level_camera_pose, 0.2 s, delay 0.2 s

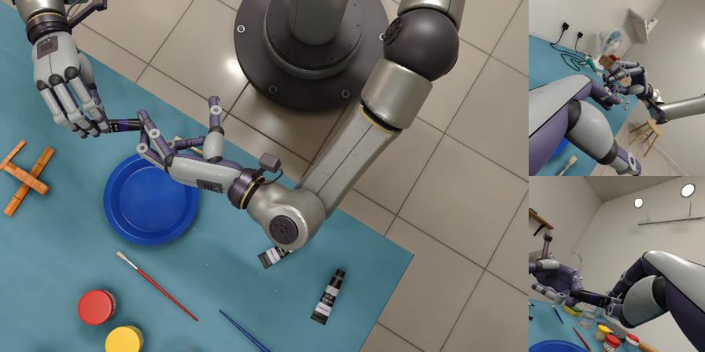R -253 755 210, 40 50 -77, 9 -85 -51, 3, tips 17 40 137, 23 60 139, 5 58 138, -12 56 132. L -134 775 232, -30 25 92, 95 8 29, 96, tips 17 6 137, 28 -107 140, 6 -106 137, -11 -31 88. Camera 1683, 0 99 17, 100 0 0
R437689303540550423509415449003t500500500i500500500m500500500r500500500 L466694308470525592595508529096t500500500i500500500m500500500r500500500

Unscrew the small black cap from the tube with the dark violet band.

R437689303540550423509414449000t502523491i498480491m500496498r501495498 L466694308469521593595507530096t500499500i501491497m500510501
